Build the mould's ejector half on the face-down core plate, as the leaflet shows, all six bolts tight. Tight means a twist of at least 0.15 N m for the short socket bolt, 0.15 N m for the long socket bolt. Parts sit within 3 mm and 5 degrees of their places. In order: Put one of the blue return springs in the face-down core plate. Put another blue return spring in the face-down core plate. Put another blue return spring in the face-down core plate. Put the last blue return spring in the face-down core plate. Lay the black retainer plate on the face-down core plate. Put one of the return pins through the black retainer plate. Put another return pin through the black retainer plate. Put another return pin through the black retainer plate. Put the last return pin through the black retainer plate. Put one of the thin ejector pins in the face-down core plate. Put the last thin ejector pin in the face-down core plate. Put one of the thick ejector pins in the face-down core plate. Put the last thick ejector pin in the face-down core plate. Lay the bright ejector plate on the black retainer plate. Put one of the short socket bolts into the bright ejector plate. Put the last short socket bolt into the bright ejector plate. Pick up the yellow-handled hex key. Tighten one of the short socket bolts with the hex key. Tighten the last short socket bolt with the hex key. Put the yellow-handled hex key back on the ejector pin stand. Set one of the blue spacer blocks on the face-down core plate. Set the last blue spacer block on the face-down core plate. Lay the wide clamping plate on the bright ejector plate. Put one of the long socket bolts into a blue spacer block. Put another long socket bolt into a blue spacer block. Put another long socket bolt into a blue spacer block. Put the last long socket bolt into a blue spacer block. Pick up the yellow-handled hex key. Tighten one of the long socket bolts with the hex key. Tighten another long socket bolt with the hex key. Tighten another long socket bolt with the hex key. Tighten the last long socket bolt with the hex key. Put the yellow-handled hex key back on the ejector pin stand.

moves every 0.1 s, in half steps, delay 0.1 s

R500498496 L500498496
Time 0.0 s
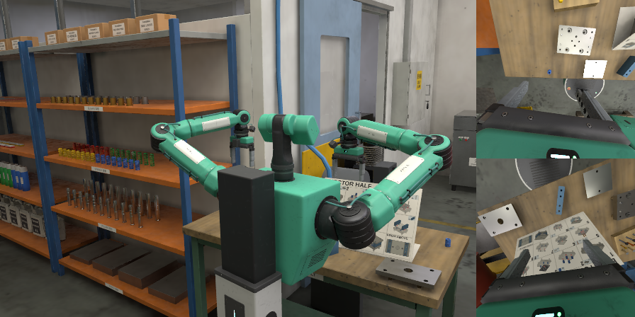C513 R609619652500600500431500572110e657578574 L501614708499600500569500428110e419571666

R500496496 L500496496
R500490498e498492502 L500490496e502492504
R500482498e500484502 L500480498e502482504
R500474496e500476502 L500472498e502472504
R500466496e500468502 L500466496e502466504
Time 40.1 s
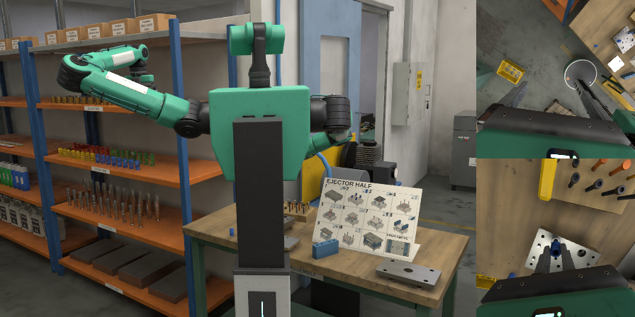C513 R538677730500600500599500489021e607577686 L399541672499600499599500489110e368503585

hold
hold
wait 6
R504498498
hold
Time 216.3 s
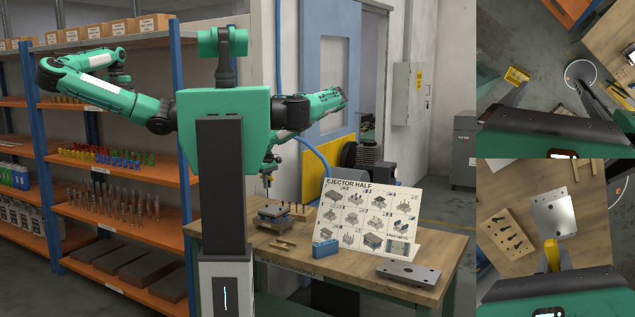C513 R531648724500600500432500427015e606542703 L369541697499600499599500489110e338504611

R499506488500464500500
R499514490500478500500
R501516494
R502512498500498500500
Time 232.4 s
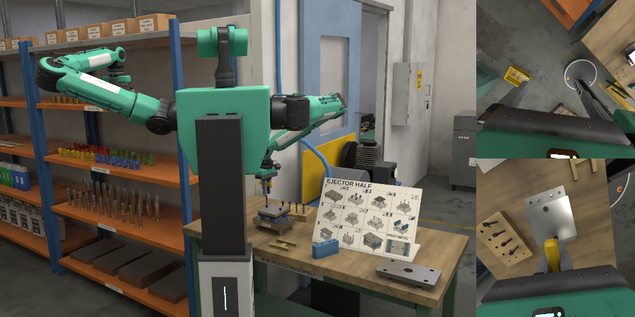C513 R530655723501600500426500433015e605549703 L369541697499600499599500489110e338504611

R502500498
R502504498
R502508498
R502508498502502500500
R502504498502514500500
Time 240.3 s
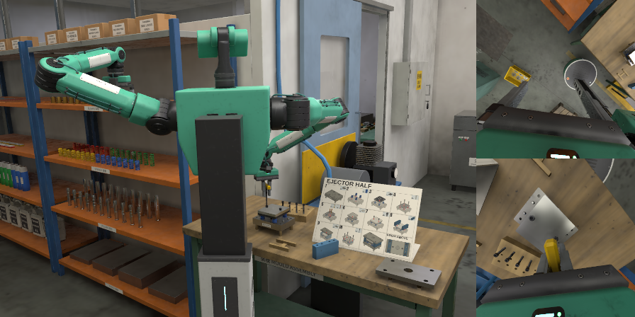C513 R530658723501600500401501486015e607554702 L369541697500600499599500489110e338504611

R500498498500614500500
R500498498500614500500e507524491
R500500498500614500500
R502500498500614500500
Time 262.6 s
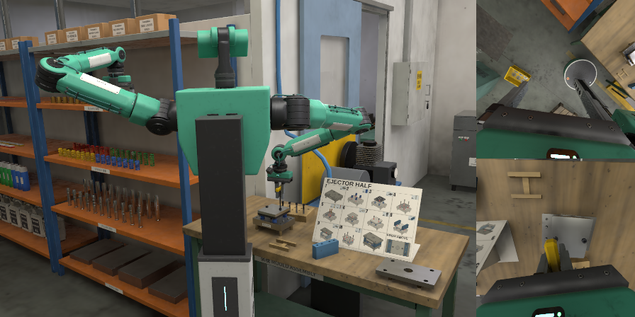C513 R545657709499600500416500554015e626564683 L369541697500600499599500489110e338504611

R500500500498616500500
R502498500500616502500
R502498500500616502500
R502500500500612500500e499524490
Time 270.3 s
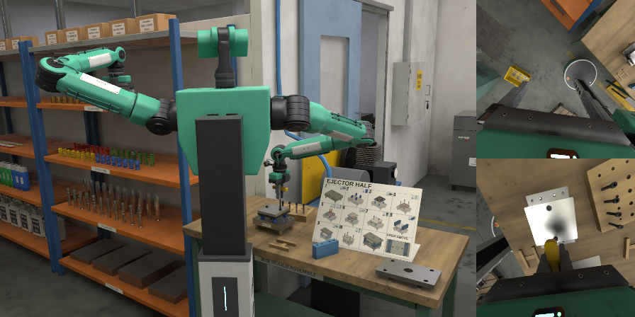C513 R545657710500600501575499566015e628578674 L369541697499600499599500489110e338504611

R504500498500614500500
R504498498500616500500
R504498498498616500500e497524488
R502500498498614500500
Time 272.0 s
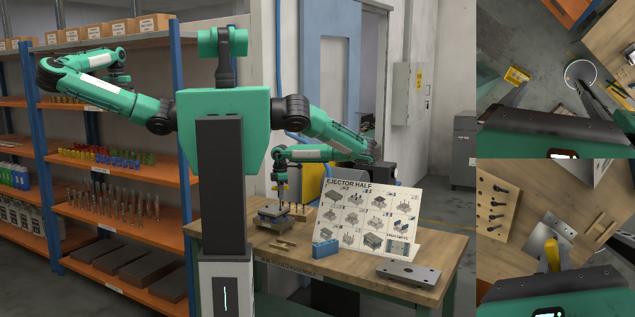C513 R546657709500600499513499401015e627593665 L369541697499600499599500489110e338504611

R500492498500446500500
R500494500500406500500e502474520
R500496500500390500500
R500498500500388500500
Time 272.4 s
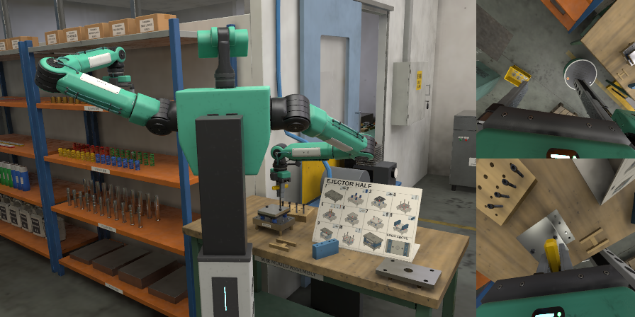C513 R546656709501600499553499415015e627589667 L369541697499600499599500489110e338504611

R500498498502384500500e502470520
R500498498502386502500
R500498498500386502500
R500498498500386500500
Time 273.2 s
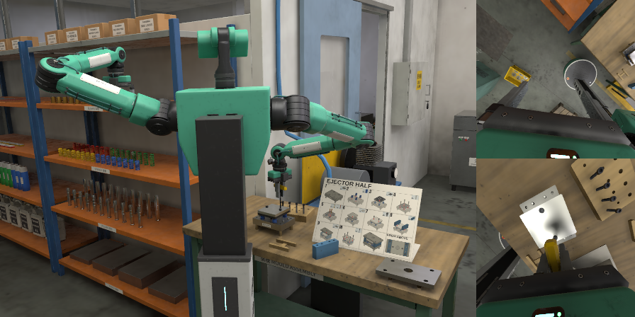C513 R545656710501600500577499564015e628578675 L369541697499600499599500489110e338504611

R500498496500386500500e500470516
R502498498502388500500
R502498498500386500500
R502498496500386500500e496472517
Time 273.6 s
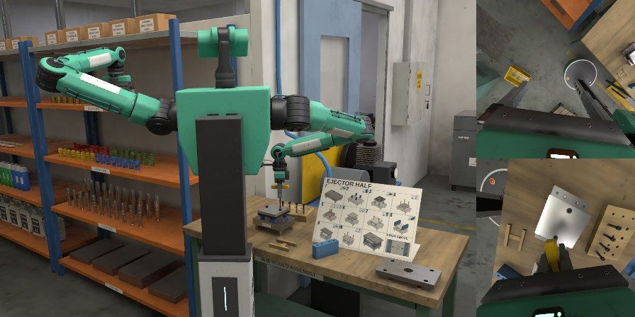C513 R545656710500600501500499600015e628572678 L369541697499600499599500489110e338504611

R502498496500386500500
R502498496500384500500
R502498496500386502500e492470517
R502498498500388500500
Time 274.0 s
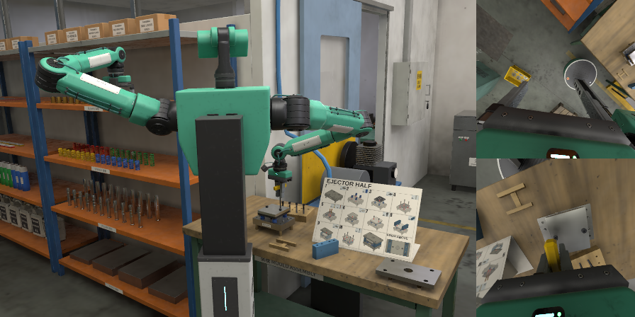C513 R545656709500600500423500564015e627566681 L369541697499600499599500489110e338504611

R502498498500386500500
R504498498500386500500
R504498498500386500500
R502498498500392500500e488470519
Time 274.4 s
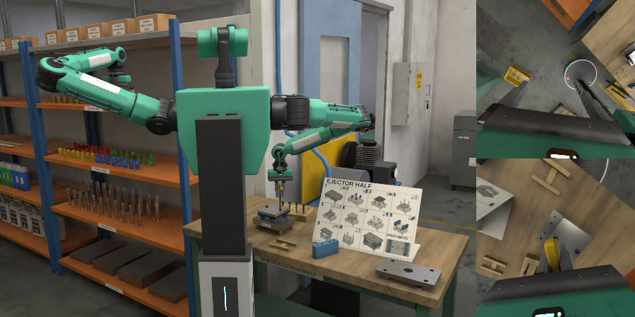C513 R545656709499600499401499485015e626560684 L369541697499600499599500489110e338504611

R502500498500432500500
hold
R502498498
R502498498502500500500
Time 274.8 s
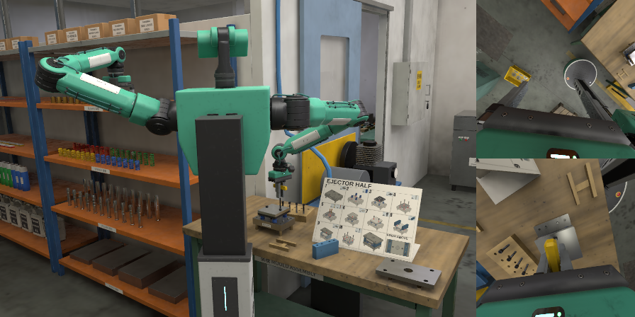C513 R545656709500600499422499438015e624556687 L369541697499600499599500489110e338504611

hold
R502498498
hold
R502500498
R500504498
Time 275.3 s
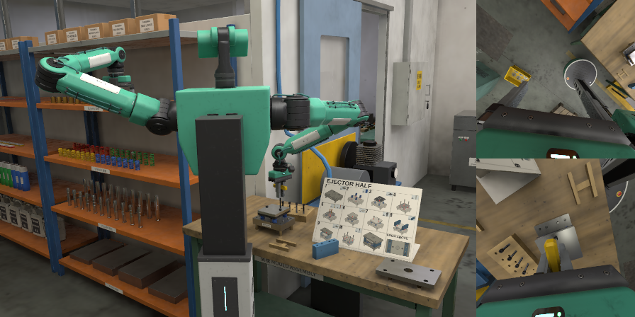C513 R545656709500600499422500438015e624556687 L369541697499600499599500489110e338504611

R500508498
R502508498500502502500
R502504498500514502500
R502502498500534500500
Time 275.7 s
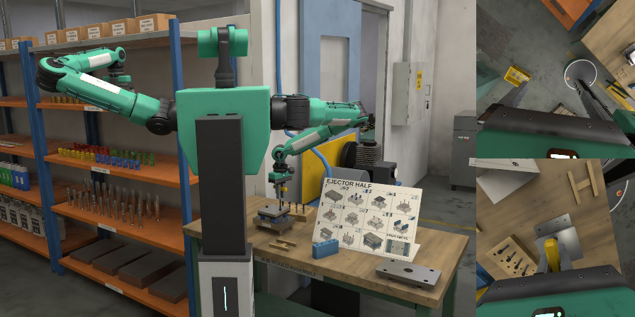C513 R545657709499600499421499439015e624557687 L369541697499600499599500489110e338504611

R500500498500568500500
R500500498500598500500
R500500498500614500500e508528485
R500500498500614502500
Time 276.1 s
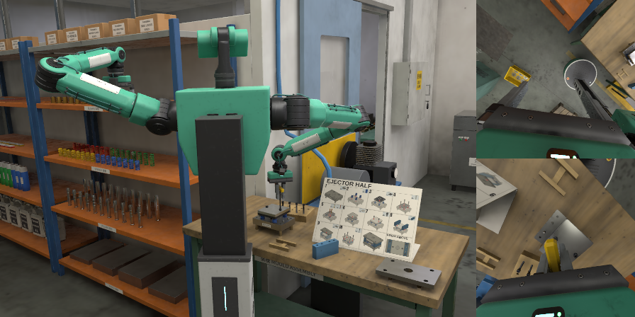C513 R545657709500600500400500493015e625562684 L369541697500600499599500489110e338504611

R500500498500614502500
R500500498500616502500e504526485
R500500498500614500500
R500500500498614500500
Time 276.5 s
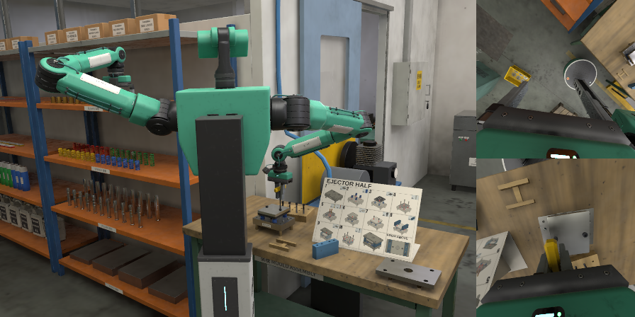C513 R545658709499600500430499571015e627568681 L369541697499600499599500489110e338504611

R502500500498616500500
R502500500500614502500e500524486
R502500498502614500500
R502500498500616500500
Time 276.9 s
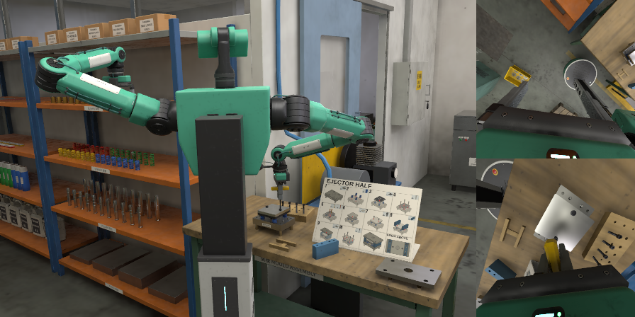C513 R545658710500600500509500600015e627573677 L369541697499600499599500489110e338504611

R502500500500616500500
R502500500500616500500e500526486
R504498498500614500500
R504498498500616500500
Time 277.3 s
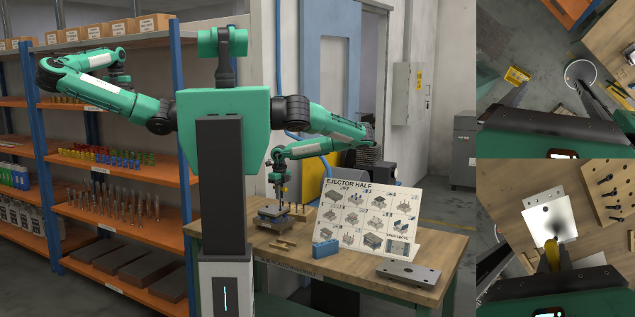C513 R545658710500600500582499557015e627579674 L369541697499600499599500489110e338504611

R504500498500614500500e498524486
R504500498500614500500
R504500498498614500500
R504500498498614500500
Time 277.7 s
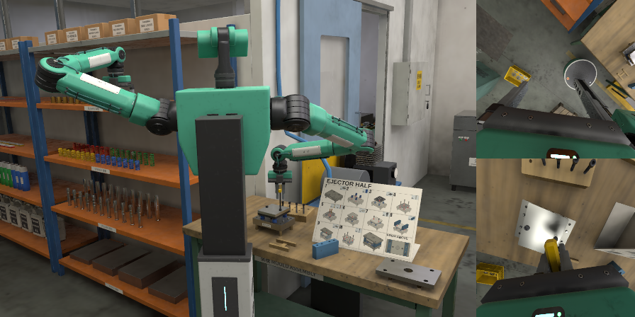C513 R545658710500600500597500475015e628585670 L369541697500600499599500489110e338504611

R502500496500616498500e495524489
R502500496500614498500
R502500496500616500500
R502500496498608500500
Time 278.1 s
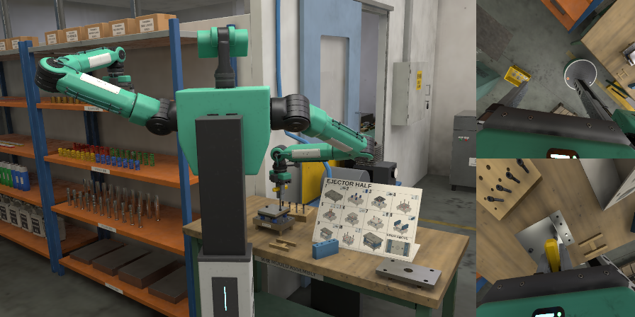C513 R545658709501600500542499409015e627591667 L369541697499600499599500489110e338504611

R502500496498566500500
R502498498500524500500
hold
hold
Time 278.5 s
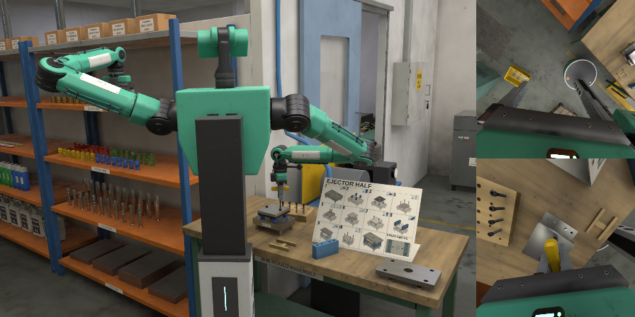C513 R545658709500600499503499400015e626595664 L369541697499600499599500489110e338504611

R502496498500486500500
R502494498500474500500
R502490498500478500500
R502490498500480500500e503486510
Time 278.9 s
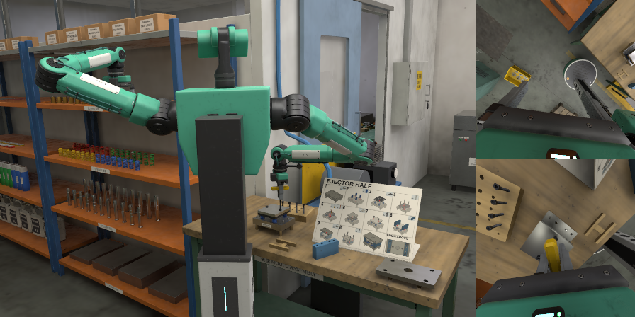C513 R546657709500600499515499401015e626594664 L369541697499600499599500489110e338504611

R502492498500446500500e506478513
R500494500500408500500e504474518
R500496500500390500500
R500498500502386500500
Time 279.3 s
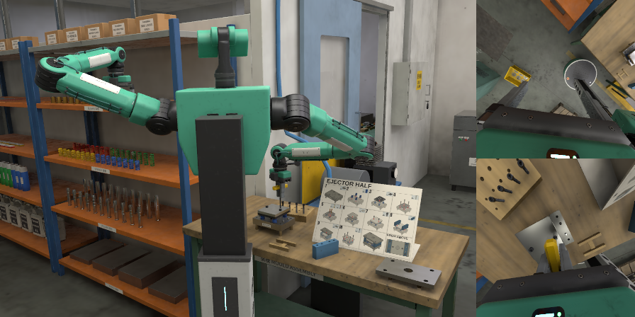C513 R546656710501600499561499421015e627590667 L369541697499600499599500489110e338504611

R500500498502388502500
R500498498500386502500e502470520
R500498498500386500500
R500498498500386500500
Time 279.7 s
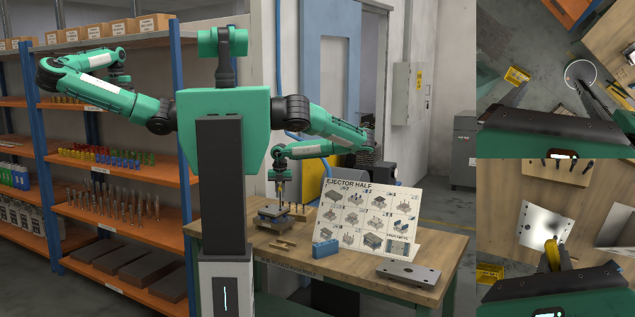C513 R545656710501600500600499495015e628584670 L369541697499600499599500489110e338504611

R500498498500386500500
R500498498500386502500e500472516
R500498496500386502500
R500498496502386500500
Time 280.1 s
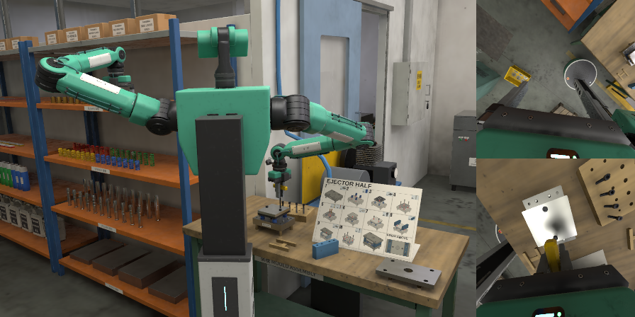C513 R545656710500600500569500572015e628579674 L369541697499600499599500489110e338504611

R500498496502384500500e500472516
R500498496500384500500
R502498496500386500500
R502498496500388500500e498474514
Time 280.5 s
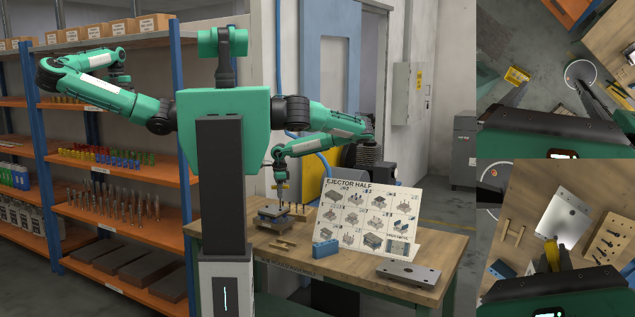C513 R545656709500600501488499599015e628573677 L369541697499600499599500489110e338504611

R502498496500388500500
R502498496500386500500
R504500498500384500500e494472517
R502498498500386500500
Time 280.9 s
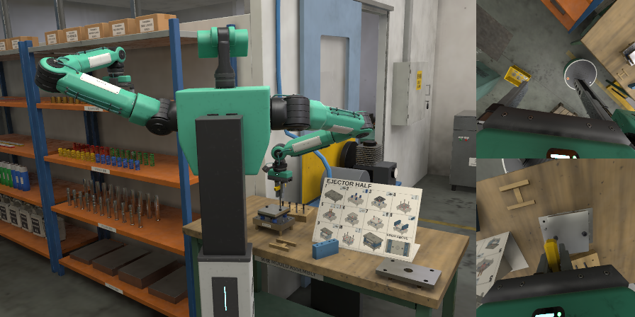C513 R545656709499600500417499556015e627568680 L369541697499600499599500489110e338504611

R502498498500386500500
R502498498500384500500e492468519
R504498498500384500500
R504498498500392500500
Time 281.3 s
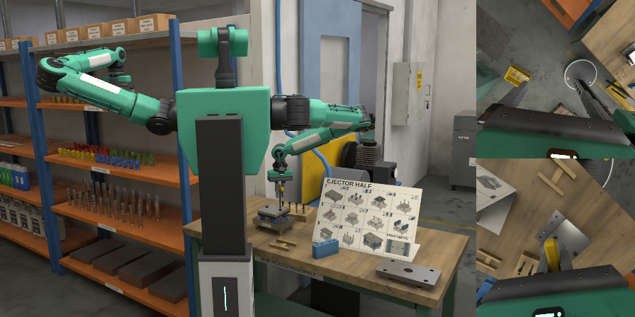C513 R545656709499600499404499473015e626562684 L369541697499600499599500489110e338504611

R502498498500436500500
R502498498500476500500
hold
hold
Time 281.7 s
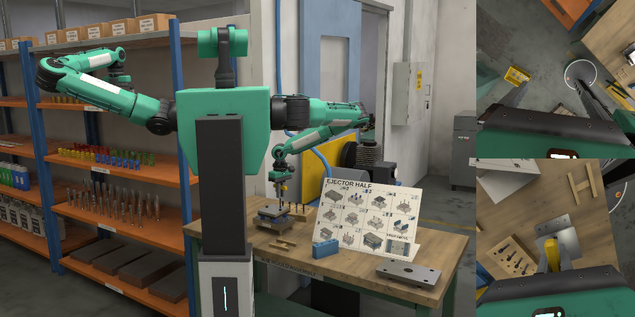C513 R545656709500600499422499437015e625558686 L369541697499600499599500489110e338504611

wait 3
R500500500
R500502500
R502504498
R502506498
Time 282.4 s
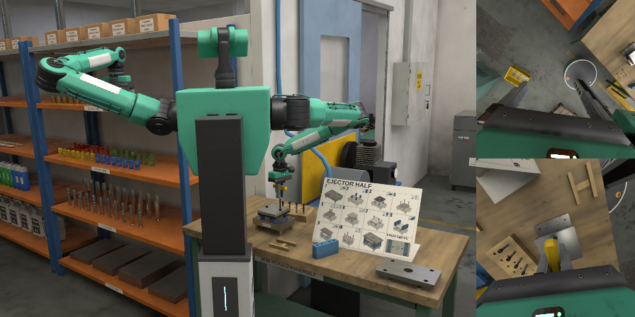C513 R545656709500600499422499437015e624558686 L369541697499600499599500489110e338504611

R502508498502502500500
R502504498502516500500
R502500498500534502500
R500498498500566502500e505512491
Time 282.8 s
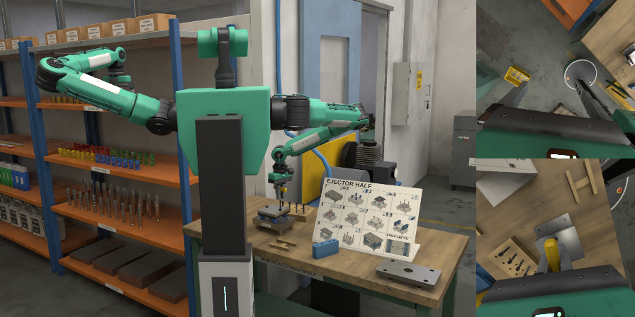C513 R545658709500600499417499444015e624560686 L369541697499600499599500489110e338504611

R500498498500594500500
R500498498500608500500
R500498498500610500500
R500498498500610500500e505524487
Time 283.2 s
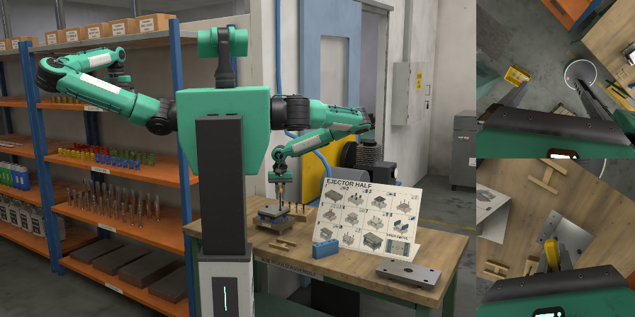C513 R545658709500600500402500522015e626566682 L369541697499600499599500489110e338504611

R500498498500610502500
R500498498500608502500
R500498500500610502500
R500500500500610500500e501526488
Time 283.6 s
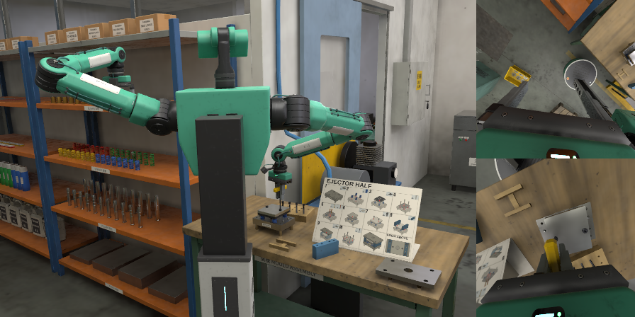C513 R545658709499600500442499581015e627570679 L369541697499600499599500489110e338504611

R500500500500610500500
R502500500500610502500
R502500500500610502500e502522486
R502500500500610500500
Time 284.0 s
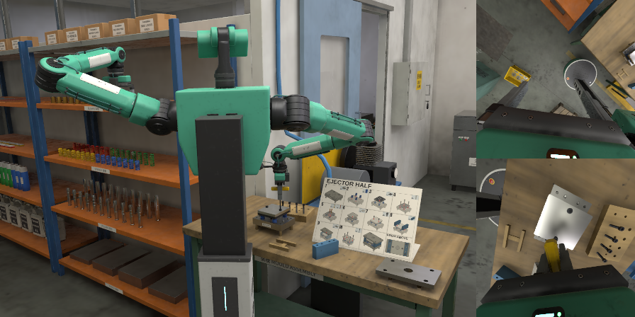C513 R545658710499600501521500598015e628576676 L369541697499600499599500489110e338504611

R502500500500612500500
R502500498500610500500
R504500498500610500500
R504500498500612500500e499520488
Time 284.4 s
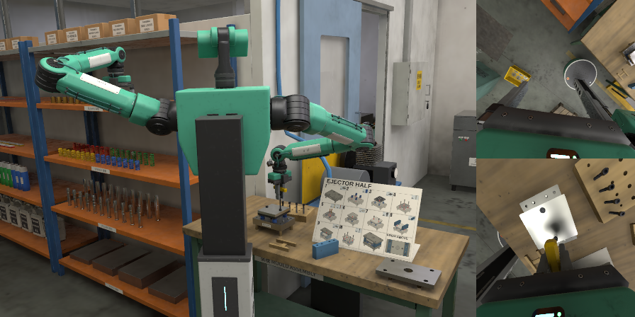C513 R545658710500600500587499550015e627581673 L369541697499600499599500489110e338504611

R504500498500612500500
R504500498500610500500
R504500496498610500500
R502500496498612500500
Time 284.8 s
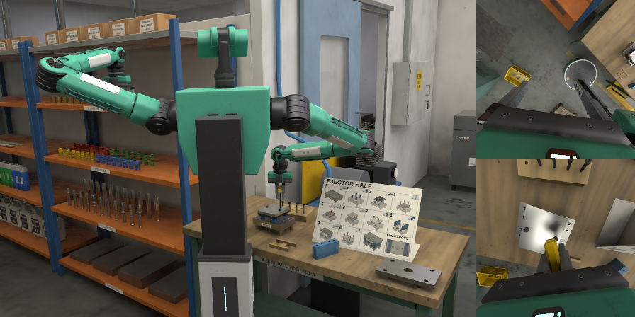C513 R545658710500600500595500468015e627587669 L369541697500600499599500489110e338504611

R502500496498606500500e494524487
R502500496500590500500
R502500496500570500500
R502500498498540500500
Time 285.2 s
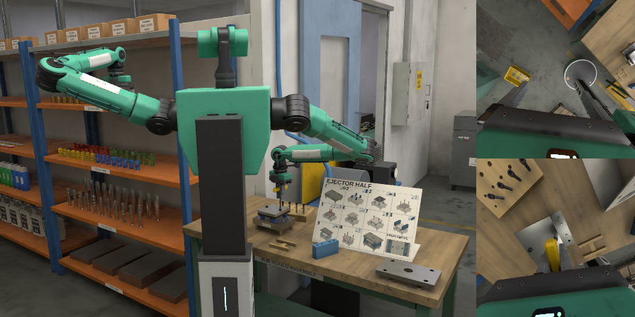C513 R546658709500600500550500413015e627592666 L369541697499600499599500489110e338504611

hold
R502500498500504500500
hold
hold
R502498498500496500500
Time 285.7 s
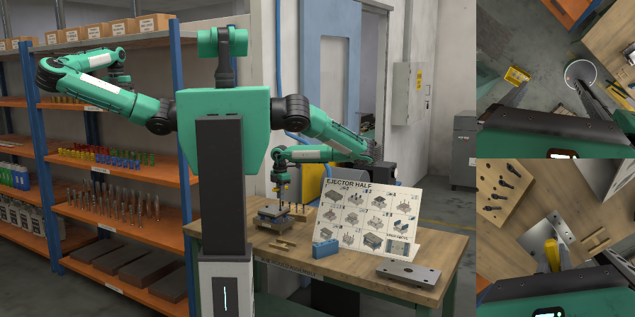C513 R545658709500600499540499409015e626593665 L369541697499600499599500489110e338504611

R502498498500488500500
R502498498500482500500
R502496498500482500500
R502488498500488500500
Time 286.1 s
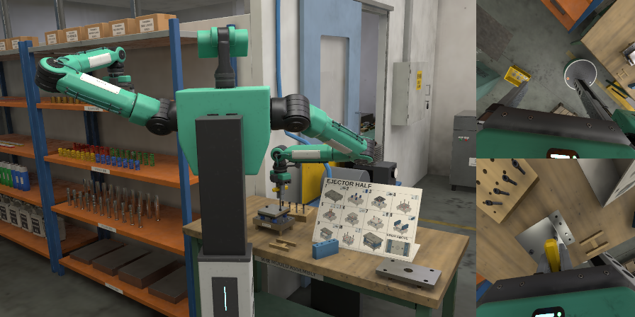C513 R546658710500600499549499413015e626593665 L369541697499600499599500489110e338504611

R502478500
R501468512500496500500
R499466530500490500500
R499486563500482500500e484486538
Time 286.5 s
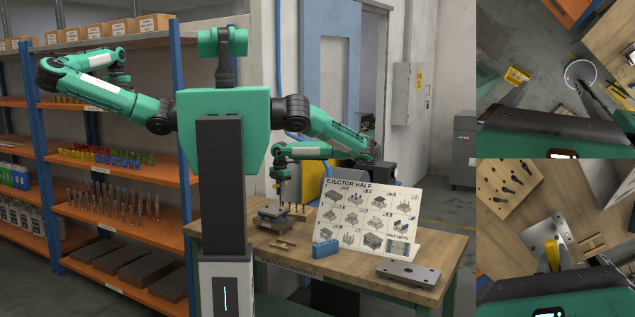C513 R546652713500600499555499416015e626590668 L369541697499600499599500489110e338504611

R500510589500476500500e471492548
R500520603502472500500e464498551
R500520607502470502500e460498551
R500520605502468500500
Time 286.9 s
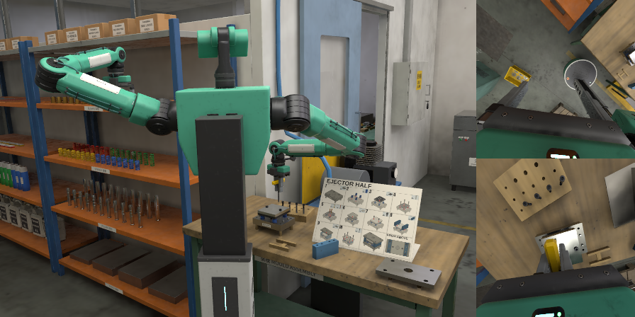C513 R545655731501600499569499427015e621589676 L369541697499600499599500489110e338504611

R500520601504470500500
R500518589504474500500
R501518576502478500500
R501526562502482500500
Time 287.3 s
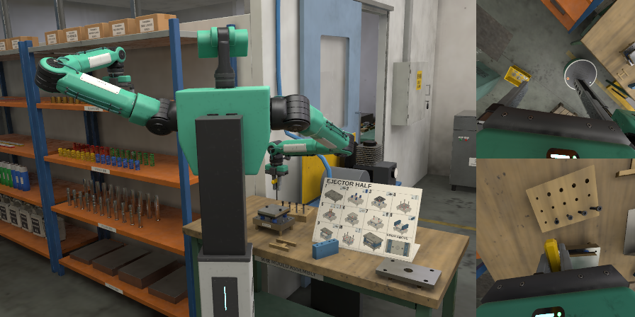C513 R545660754501600499583499445015e609589689 L369541697499600499599500489110e338504611

R501538546502486502500
R501548528502492502500
R501552510502496500500
R502542500
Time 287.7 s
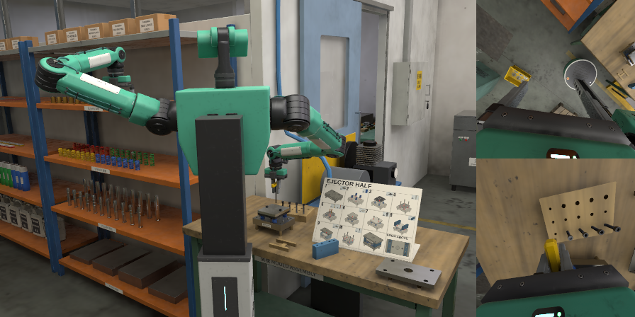C513 R545669762500600499587499451015e603591692 L369541697499600499599500489110e338504611

R502524498
R502512498
R502508498
hold
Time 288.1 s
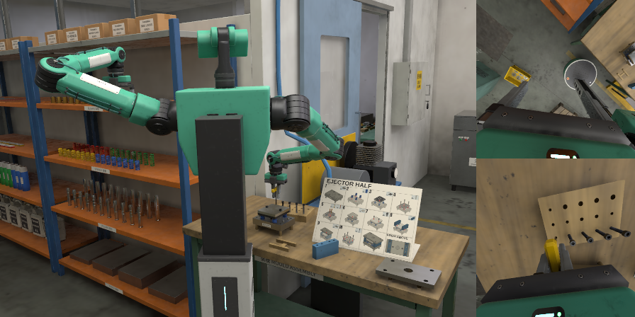C513 R545674762501600500587499451015e601594691 L369541697499600499599500489110e338504611

hold
hold
R502498498
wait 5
R502500498
R502504496
R502508496
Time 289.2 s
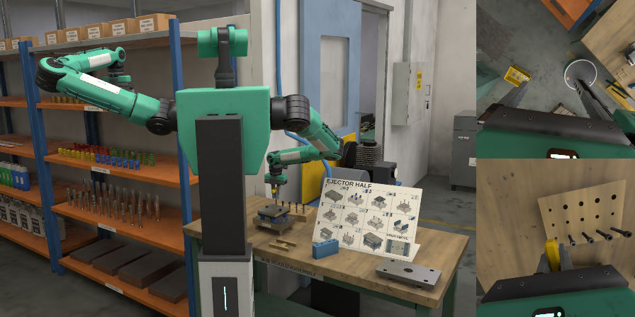C513 R546675762501600500587499451015e601594691 L369541697499600499599500489110e338504611

R502510498500500498500
R502510498
R502510498
R502510498
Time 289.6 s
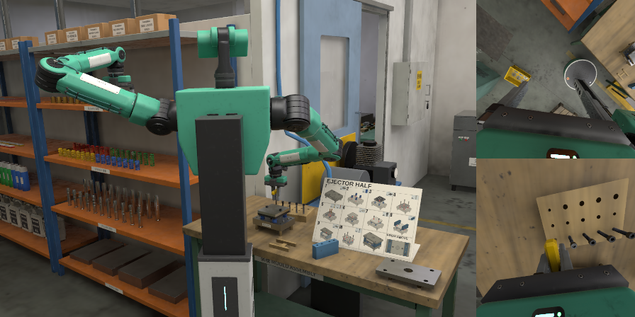C513 R546678762502600500587498451015e600595691 L369541697499600499599500489110e338504611

R502508498
R500508498
R500510498
R502510498
